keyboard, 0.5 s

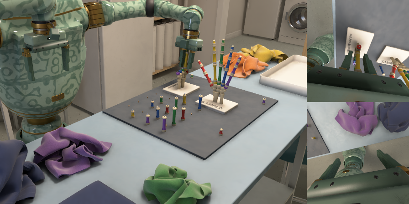R -309 351 946, 0 100 0, -66 0 -75, 110. L 152 467 1372, -10 99 -12, 76 0 -65, 32. Base. Camera 1391, 1 43 90, 100 -2 0

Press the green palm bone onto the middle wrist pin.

L> a17 r17 s23 i1 l1 z22
